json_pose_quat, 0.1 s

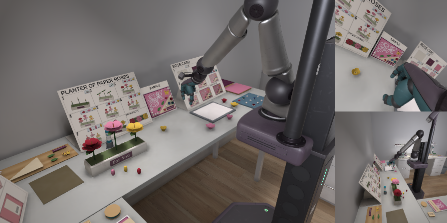R 473 88 166, 3 -2 -100, 96 -27 3, 33, tips 14 14 124, 15 80 125, 6 44 74, -10 40 66, -21 39 59. Base. Camera -281 906 645, 67 -60 -44, -68 -74 -2
{"arm": {"position": [0.473, 0.088, 0.166], "rotation": [0.016, 0.796, 0.606, 0.006], "gripper": 0.033, "thumb": [0.014, 0.014, 0.124], "index": [0.015, 0.080, 0.125], "middle": [0.006, 0.044, 0.074], "ring": [-0.010, 0.040, 0.066], "little": [-0.021, 0.039, 0.059]}, "base": [0.000, 0.000, 0.000]}

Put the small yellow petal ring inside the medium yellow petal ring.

{"arm": {"position": [0.479, 0.015, 0.148], "rotation": [0.016, 0.857, 0.516, 0.003], "middle": [0.006, 0.044, 0.073], "ring": [-0.010, 0.040, 0.065], "little": [-0.022, 0.039, 0.059]}}
